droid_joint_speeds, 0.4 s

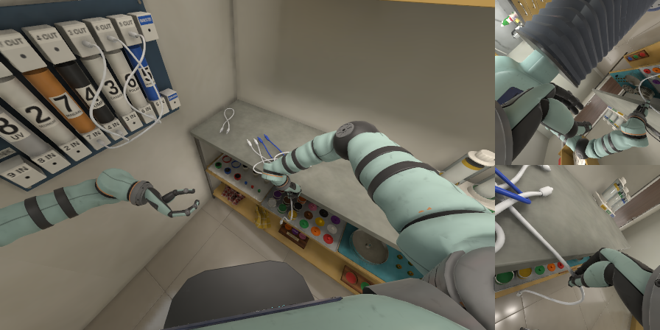R joints 81 30 -124 76 -116 87 -38, 424 -254 838, -5 0 -100, -21 -98 1, 0, tips 12 37 105, 14 44 106, 5 37 58. L joints 42 70 -62 112 -43 63 -31, 338 110 1070, 34 -93 -15, 93 30 20, 25, tips 13 -20 105, 17 -58 106, 3 -58 105. Torso joints 364. Base. Head -8 48. Camera 85 -10 1491, 64 -9 -76, -14 -99 0

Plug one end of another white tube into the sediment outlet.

[0.10, 0.07, 0.01, 0.13, 0.02, 0.04, 0.01, 1.00, 0.000, 0.000, 0.000, 0.000, 0.000, 0.000, 0.000, 0.001, -0.007, 0.00, 0.00, 0.00, 0.00, 0.00, 0.00, 0.00, 0.69, 0.000, 0.000, 0.000, 0.000, 0.000, 0.000, 0.000, 0.000, 0.000, 0.000, 0.000, 0.000, 0.000, 0.00, 0.00]
